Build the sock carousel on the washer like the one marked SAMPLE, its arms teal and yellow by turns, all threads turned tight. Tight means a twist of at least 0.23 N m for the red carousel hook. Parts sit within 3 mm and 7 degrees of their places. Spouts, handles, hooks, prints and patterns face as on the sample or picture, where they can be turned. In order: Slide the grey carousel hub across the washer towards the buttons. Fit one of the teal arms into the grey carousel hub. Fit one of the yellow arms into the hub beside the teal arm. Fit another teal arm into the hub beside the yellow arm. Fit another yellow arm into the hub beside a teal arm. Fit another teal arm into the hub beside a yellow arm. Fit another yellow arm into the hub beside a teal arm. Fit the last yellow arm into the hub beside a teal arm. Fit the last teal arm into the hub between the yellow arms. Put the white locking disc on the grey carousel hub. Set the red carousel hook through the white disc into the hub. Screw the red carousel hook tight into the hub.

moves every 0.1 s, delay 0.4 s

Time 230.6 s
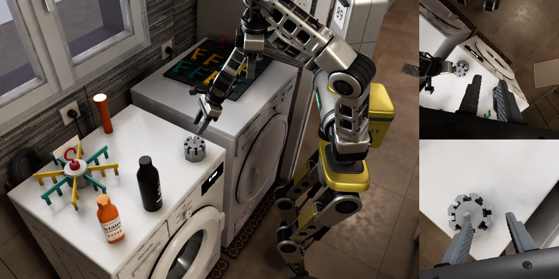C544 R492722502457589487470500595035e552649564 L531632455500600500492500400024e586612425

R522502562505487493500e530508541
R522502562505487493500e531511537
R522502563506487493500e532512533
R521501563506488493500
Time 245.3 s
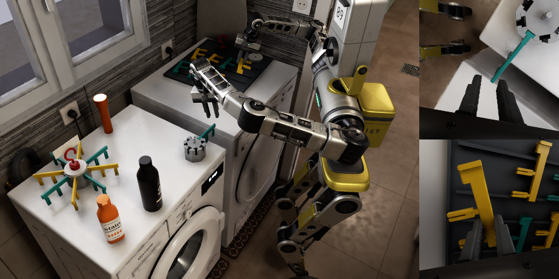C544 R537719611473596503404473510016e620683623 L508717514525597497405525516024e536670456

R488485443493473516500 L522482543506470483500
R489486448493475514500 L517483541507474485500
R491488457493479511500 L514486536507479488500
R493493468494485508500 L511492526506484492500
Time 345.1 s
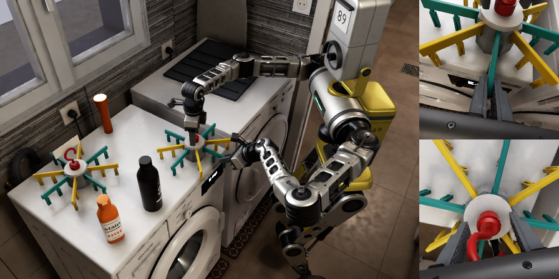C544 R489727490500600500503500600059e534681545 L514737474436565540553500585007e563683383

R500500500500466500500
R500500500500477500500
R500500500500481500500
R500500500500482500500
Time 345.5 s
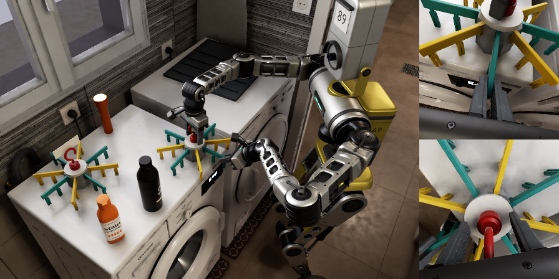C544 R489727490499600500429500570059e534681546 L514737474436565540553500585007e563683383

R500500500500482500500
R500500500501475500500
R500500500501461500500
R500500500500450500500
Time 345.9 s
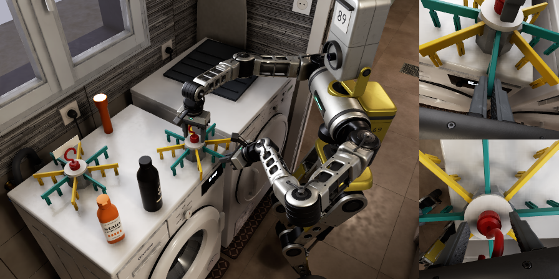C544 R489727490500600500406500535059e534680546 L514737474436565540553500585007e563683383

R500500500500445500500
R500500500500445500500
R500500500500445500500
R500500500500444500500
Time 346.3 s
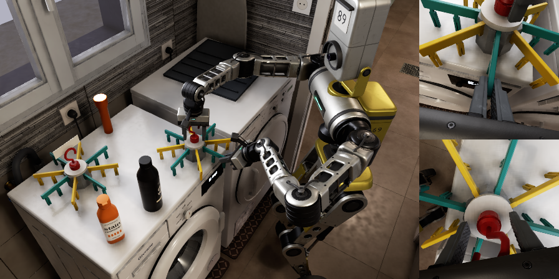C544 R489727490500600500400500495059e534680545 L514737474436565540553500585007e563683383

R500500500500444500500
R500500500500445500500
R500500500500445500500
R500500500500445500500
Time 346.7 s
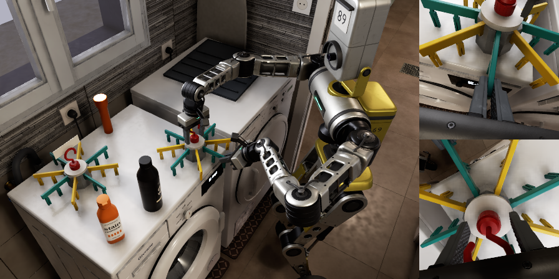C544 R489727490500600500434500425059e534680545 L514737474436565540553500585007e563683383

R500500500500445501500
R500500500500455501500
R500500500500476500500
hold
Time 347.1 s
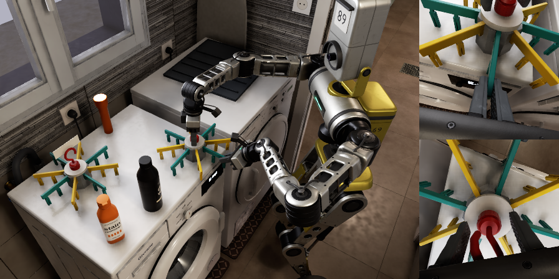C544 R489727490500600500500500400059e534680546 L514737474436565540553500585007e563683383

R500500500500499500500
R500500500500500500460
R500500500500500500460
R500500500500500500460
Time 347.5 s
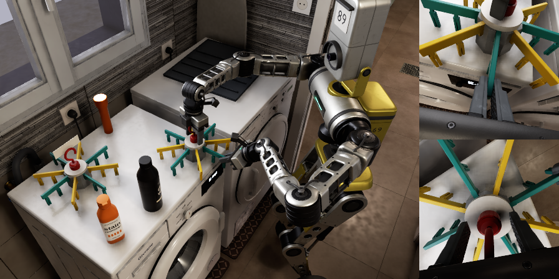C544 R489727490500600499566500425059e534680546 L514737474436565540553500585007e563683383

R500500500500500500490
R500500500500510500490
R500500500500530500490
R500500500500546500500
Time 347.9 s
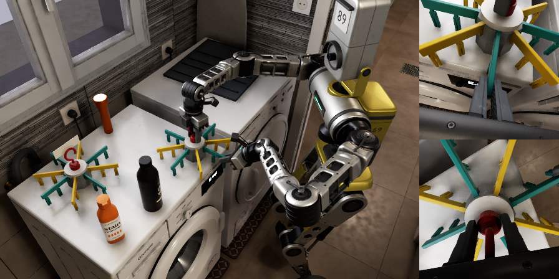C544 R489727490500600499566500425035e534680546 L514737474436565540553500585007e563683383

R500500500500552500500
R500500500500553500500
R500500500500553500500
R500500500500553500500
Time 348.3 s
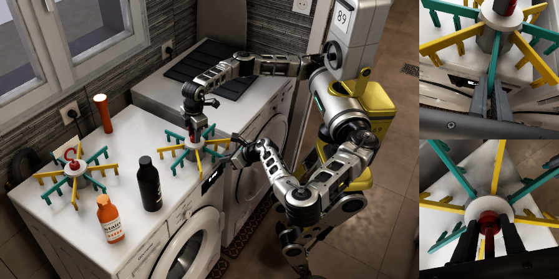C544 R489727490500600499558500418032e534680546 L514737474436565540553500585007e563683383

R500500500500553500500
R500500500499553500500
R500500500499553500500
R500500500499546500500
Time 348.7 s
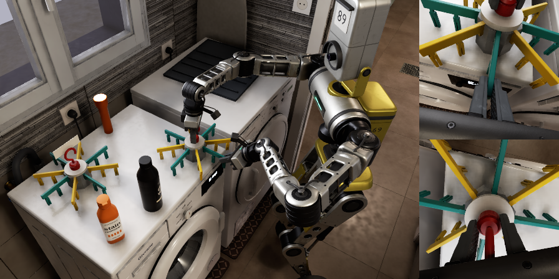C544 R489727490499600500486500401032e534680546 L514737473436565540553500585007e563683383

R500500500500533500500
R500500500499522500500e499504500
R500500500499518500500
R500500500499517500500
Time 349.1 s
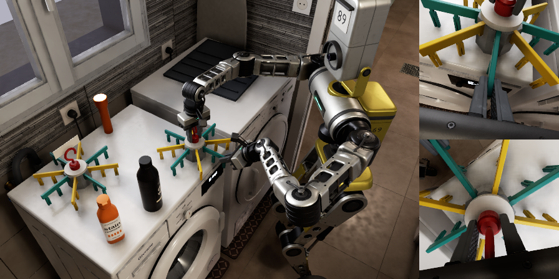C544 R489727490499600500415500448032e534680546 L514737474436565540553500585007e563683383

R500500500500517500500
R500500500500524500500
R500500500499538500500
R500500500499542500500
